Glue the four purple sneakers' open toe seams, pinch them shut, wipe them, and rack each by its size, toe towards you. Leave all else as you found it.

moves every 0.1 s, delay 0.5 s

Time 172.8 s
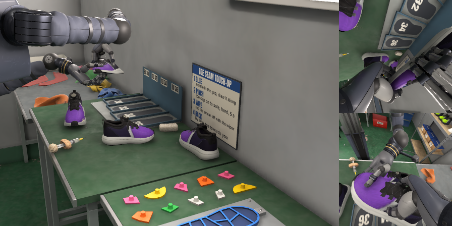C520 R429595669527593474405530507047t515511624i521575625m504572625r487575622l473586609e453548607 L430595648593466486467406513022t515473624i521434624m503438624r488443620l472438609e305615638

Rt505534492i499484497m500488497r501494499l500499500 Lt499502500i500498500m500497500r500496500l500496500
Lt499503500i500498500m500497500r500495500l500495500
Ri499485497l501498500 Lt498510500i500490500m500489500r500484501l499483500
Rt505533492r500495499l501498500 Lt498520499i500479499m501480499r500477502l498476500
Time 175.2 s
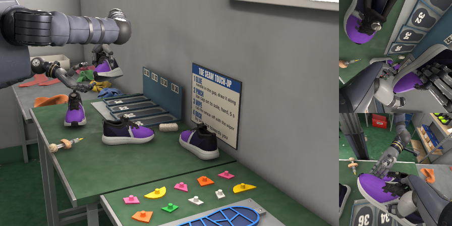C520 R429596669526593474405529508037t517518624i521571625m504568625r487567621l472579609e454548607 L413600652593466486467406512073t515497624i521409625m504409625r488409621l473411609e288613638

R545521484513525507500e525517444 L459496530499495500500e466476498
R544521484513525507500e520514445 L459496530499495500500
R543521484513524507500t498529492l500498500e514515448 L459497530500495500500
R540523486512522506500 L459497531500495500500
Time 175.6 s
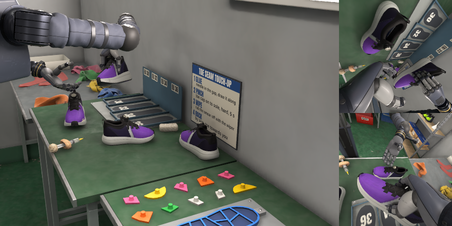C520 R437600667518596478406524525037t517518624i521571625m504568625r487567621l472579609e462552597 L397601660594466491467406511073t515497624i521409625m504409625r488409621l473411609e270605640

R535526490510518505500 L459496531500495500500
R528528493507514504500 L459496530499495500500
R519527497504509502500l500498500 L464497527499495499500
R512523500502504501500 L470498523500496499500
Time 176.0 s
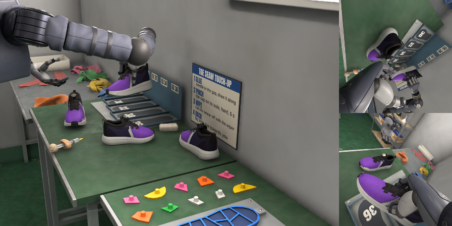C520 R458610661501600496424504564037t516517624i521571625m504568625r487567621l472578609e473560574 L377599675594467499467406509073t515497624i521409625m504409625r488409621l473411609e255594640

R506517502501501500500 L478499517500497500500
R504512502 L485499511500498500500
Rl500498500 L492499505
hold
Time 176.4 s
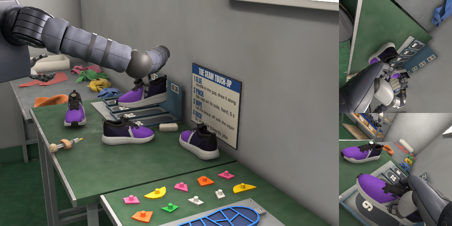C520 R472622657494599509442489581037t516517624i521571625m504568625r487568621l472577609e474567559 L360598689594467506467406507073t515497624i521409625m504409625r488409621l473411609e246587636

hold
R499499499l501498500
R499500500
R500503501500501500500 L500500500
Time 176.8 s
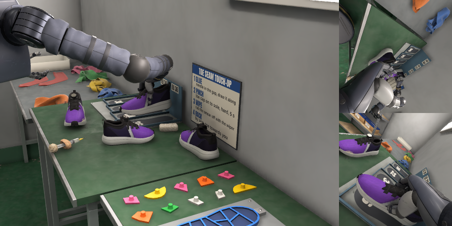C520 R474629658494599510444488582037t515517624i521571625m504568625r487568621l472575609e473571560 L351597695594467509466406506073t515497624i521409625m504409625r488409621l473411609e243586633

R501507502500503500500
R501512503500504501500
R502515504500503501500
R502515503500502500500
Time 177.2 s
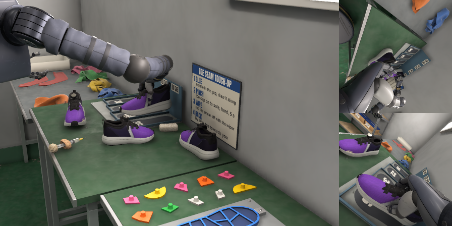C520 R474629658494599511444488582037t515517624i521571625m504568625r487568621l472572609e472571560 L351597695594467509466406506073t515497624i521409625m504409625r488409621l473411609e243586632

R501513502
R501511501500501500500
R500509501
R500507500
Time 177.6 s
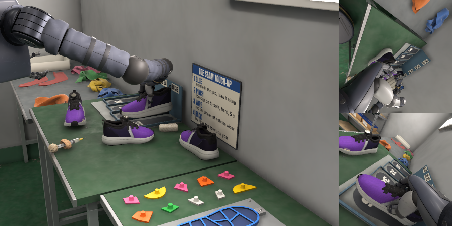C520 R475633659494599511447488584037t515517624i521571625m504568625r487568621l473572609e472573561 L351597695594467509466406506073t515497624i521409625m504409625r488409621l473411609e243586632

R500504500
R500501500
hold
hold
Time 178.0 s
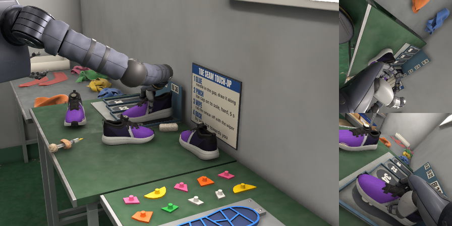C520 R475639660494599511449488585037t515517624i521571625m504568625r487568621l473572609e470576563 L351597695594467509466406506073t515497624i521409625m504409625r488409621l473411609e243586632

hold
hold
hold
R501498499
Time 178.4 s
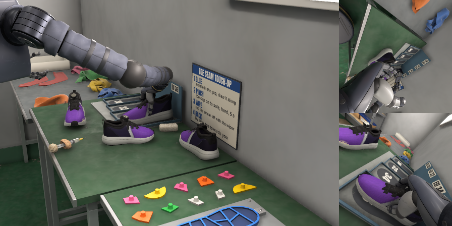C520 R475641660494599511449488585037t515517624i521571625m504568625r487568621l473572609e469577564 L351597695594467509466406506073t515497624i521409625m504409625r488409621l473411609e243586632

Rt498530491m501489496r501496500l500499500
R500498500
hold
Ri499486496r500494499l500499500
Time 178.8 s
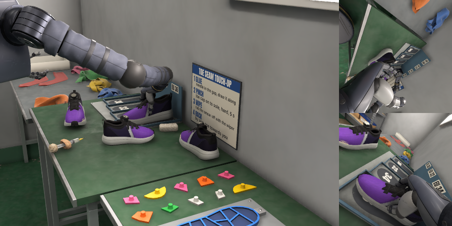C520 R475641660494599511449488585037t515517624i521571625m504568625r487568621l473572609e469577564 L351597695594467509466406506073t515497624i521409625m504409625r488409621l473411609e243586632

Rt500516497i499493498m500495498r500497499
Rt501500500i500501500m499500500r500500499l500501500
Rt500499500i500502500m500502500r500502500l500502500
Rt500498500i500503500m500503500r500503500l500504500
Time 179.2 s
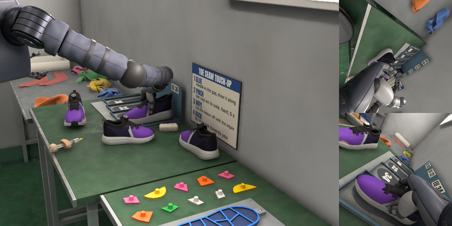C520 R475641660494599511449488585037t514517624i521570625m504568625r488568622l473571609e469577563 L351597695594467509466406506073t515497624i521409625m504409625r488409621l473411609e243586632

Rt500498500i500503500m501504500r500504500l500505500
Rt500496500i500507500m500510500r500511500l500510500
Rt500488500i500515500m500517500r500517500l500517499
Rt501481499i500521500m500522500r500523499l500521496
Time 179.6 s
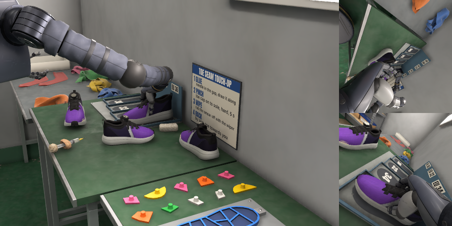C520 R475641660494599511449488585041t515514624i521572625m503569625r488569622l473571609e469577563 L351597695594467509466406506073t515497624i521409625m504409625r488409621l473411609e243586632

Rt501486500m500518500r500517500l500516496
Rt501493500i500510500r500511499
hold
Rt500501500
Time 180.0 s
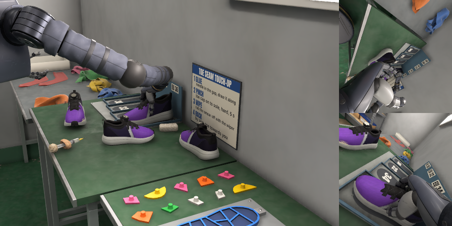C520 R475641660494599511449488585052t514510624i521578625m504577626r487577622l473579610e469577563 L351597695594467509466406506073t515497624i521409625m504409625r488409621l473411609e243586632

hold
hold
hold
hold
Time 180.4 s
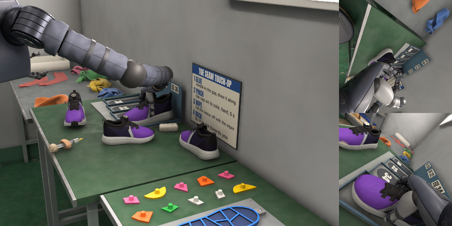C520 R475641660494599511449488585088t515494624i521598625m504597626r487598622l472599605e469577563 L351597695594467509466406506073t515497624i521409625m504409625r488409621l473411609e243586632

R500501500
hold
hold
hold
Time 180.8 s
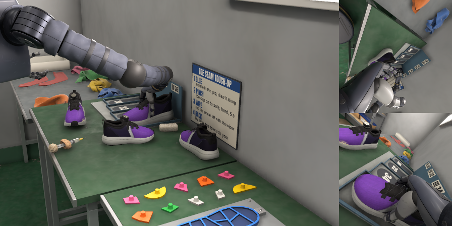C520 R475641660494599511449488585088t515495624i521598626m504598626r487599621l472599605e469577563 L351597695594467509466406506073t515497624i521409625m504409625r488409621l473411609e243586632

R500495499t500502501r500496500l500497501
R501488498t500510502i500496501m500498500
R502480498t500504500i500497500l500498501e507488493
R501473497t500506501i500497501m500499500
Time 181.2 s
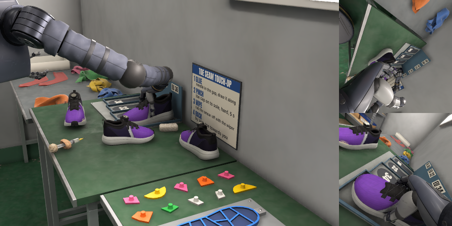C520 R475641660494599511449488585088t515495624i521598626m504598626r487599621l472599605e469577564 L351597695594467509466406506073t515497624i521409625m504409625r488409621l473411609e243586632

R500466496t500516501i500492501m500496500
R498462496500499500500t500499500i500501500m500500499
R492461497500496499500t500508500i500496500m500497500
R485463499500493499500t500490498i500504499m500501500
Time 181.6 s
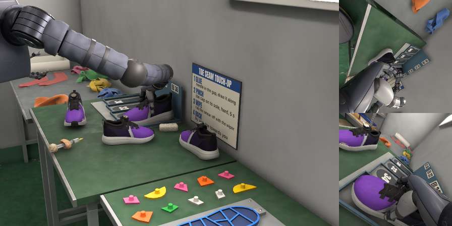C520 R476638659494599511449488585082t515500626i521596626m504597626r487595621l472596606e470576563 L351597695594467509466406506073t515497624i521409625m504409625r488409621l473411609e243586632

R475466502499489499500t500499499i500501499m500497500
R466470503499485499500t500508500i500496500m500496500e503488510
R458476505499482499500t500495499i500501499m500501500e501490515
R454482506499481499500m500502500e498494520
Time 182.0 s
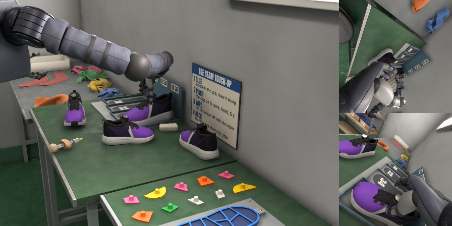C520 R475623658494599511448488584071t515508626i521592627m504595625r487595621l472596607e473569559 L351597695594467509466406506073t515497624i521409625m504409625r488409621l473411609e243586632

R451489506499480498500
R449495506499479498500
R448499506499478498500
R448500507498478498500
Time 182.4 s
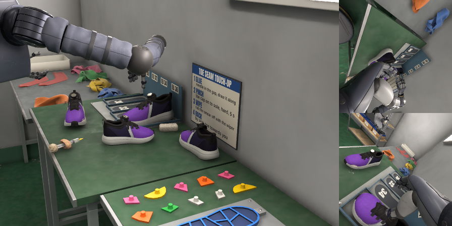C520 R463609658495599509433490574067t515509626i521591626m504591625r487595621l472596607e475564560 L351597695594467509466406506073t515497624i521409625m504409625r488409621l473411609e243586632

R447500507498478498500
R448500506499478498500e484499535
R449505505499479499500e482500534
R452510506499480499500
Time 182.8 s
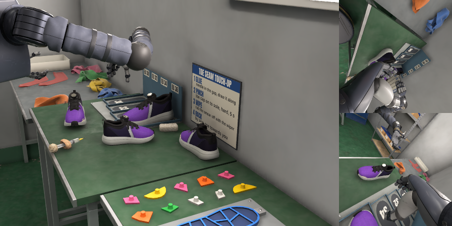C520 R445605660495600507416492553079t515500624i521594625m504594625r487595621l472596607e474563569 L351597695594467509466406506073t515497624i521409625m504409625r488409621l473411609e243586632

R455518505499481498500
R458523505499482498500
R464526504499485499500
R471524503500488499500
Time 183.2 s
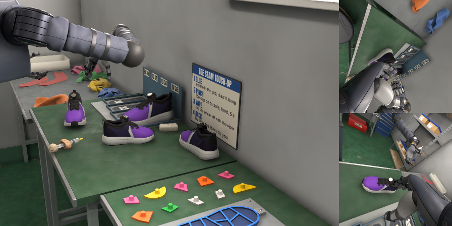C520 R420605663497600503402497519080t515499624i521594625m504594625r487595621l472596607e467564584 L351597695594467509466406506073t515497624i521409625m504409625r488409621l473411609e243586632

R480519502500492499500
R487513501500495500500
R494506500500497500500
R498502500
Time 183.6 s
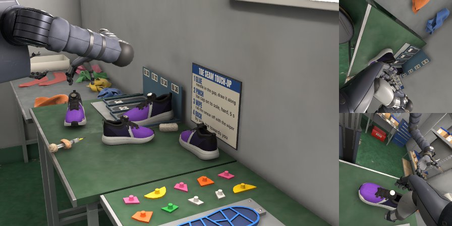C520 R401613665499600500400499491080t515499624i521594625m504594625r487595621l472596607e457566597 L351597695594467509466406506073t515497624i521409625m504409625r488409621l473411609e243586632

hold
hold
R500507500
R500515500
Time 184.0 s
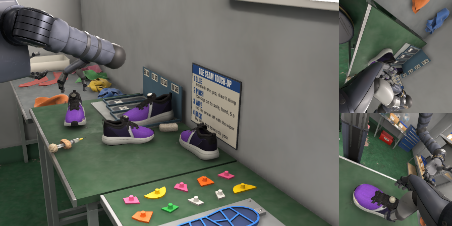C520 R393621666500600500402500480080t515499624i521594625m504594625r487595621l472596607e448570603 L351597695594467509466406506073t515497624i521409625m504409625r488409621l473411609e243586632

R499525499e496508498
R500531499e494510498
R500533500e492512498
R500531500
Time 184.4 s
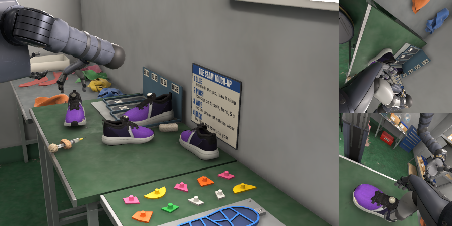C520 R393621666500600500402500480080t515499624i521594625m504594625r487595621l472596607e448570604 L351597695594467509466406506073t515497624i521409625m504409625r488409621l473411609e243586632

R500526500
R500522500
R500515500
R500509500
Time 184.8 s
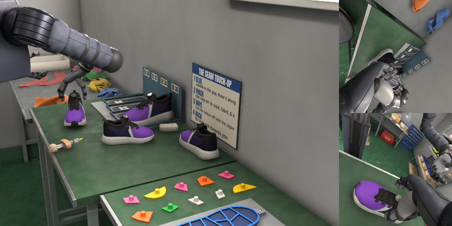C520 R392632666500600500402500480080t515499624i521594625m504594625r487595621l472596607e446574603 L351597695594467509466406506073t515497624i521409625m504409625r488409621l473411609e243586632

R500503500
hold
hold
hold
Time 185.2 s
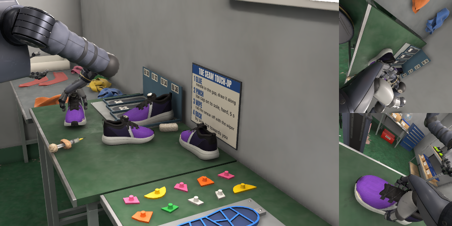C520 R392643666500600500402500480080t515499624i521594625m504594625r487595621l472596607e442578603 L351597695594467509466406506073t515497624i521409625m504409625r488409621l473411609e243586632

Rt500506500i500494500m500495500r500494500l500496502
hold
Rt500506500i500494500m500495500r500494500
Rt500501500i500494500m500495500r500494500l500496501
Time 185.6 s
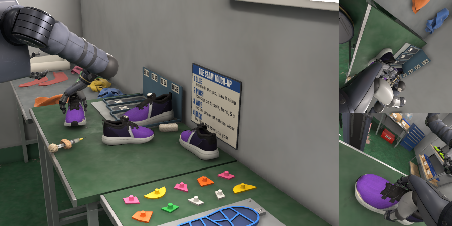C520 R392645666500600500402500480080t515499624i521594625m504594625r487595621l472596607e441579603 L351597695594467509466406506073t515497624i521409625m504409625r488409621l473411609e243586632

Ri500494500m500495500r500495500l500493501
Ri500494500m500495500r500495500l500493501
Ri500500501m500495500r500495500l500494500
Ri500501500m500495500r500495500l500495500
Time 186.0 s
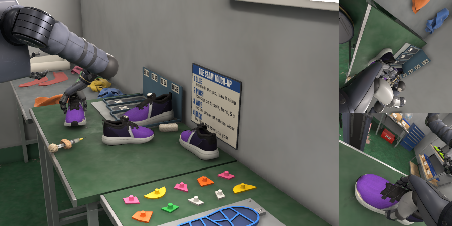C520 R392645666500600500402500480071t515503624i521589625m504590625r487590621l472592608e441579603 L351597695594467509466406506073t515497624i521409625m504409625r488409621l473411609e243586632

Rm500495500r500495500l500496500
Ri500501500m500495500r500501500l500495500
Rt500503500i500499500m500500499r500500501l500499500
Rt500516500i500493500m500498499r500499500
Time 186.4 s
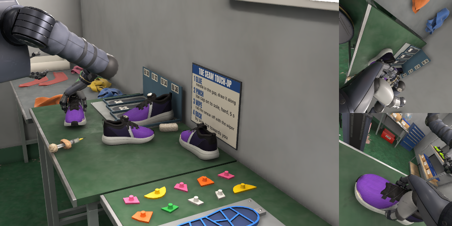C520 R392645666500600500402500480066t515503624i521584625m504584625r487584621l472585609e441579603 L351597695594467509466406506073t515497624i521409625m504409625r488409621l473411609e243586632

Rt501528498i500486499m500495499r500497500l501500500
Rt501535495i500484498m500491498r500496499l501498500
Ri500484498r500495499
Rt501533495i499481498m500488498r500495499l500497500
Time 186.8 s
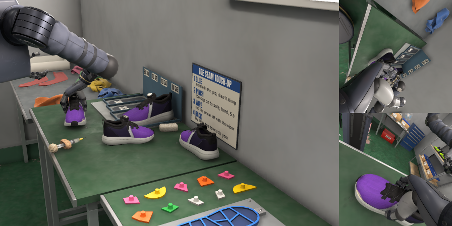C520 R392645666500600500402500480065t516502624i521586625m504579626r487581621l472579609e441579603 L351597695594467509466406506073t515497624i521409625m504409625r488409621l473411609e243586632

Ri499481498m501488498r501495499l500497500
Rt500529495m501488498r501494500l500497500
Rl500497500
R500498500
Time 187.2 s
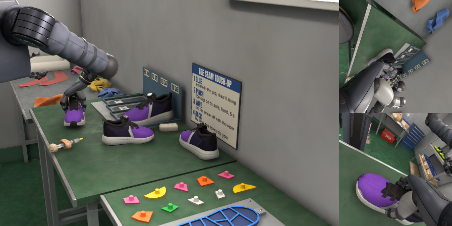C520 R392645666500600500402500480058t516509624i521583625m504580625r487581622l473580609e441579603 L351597695594467509466406506073t515497624i521409625m504409625r488409621l473411609e243586632

R500494500t500531492i500480496m500486497r500495499l500498500
R502488500
R504481500500501500500t501530492i500480496m500487497r500495499l500498500
R508474500500503498500 L503500498
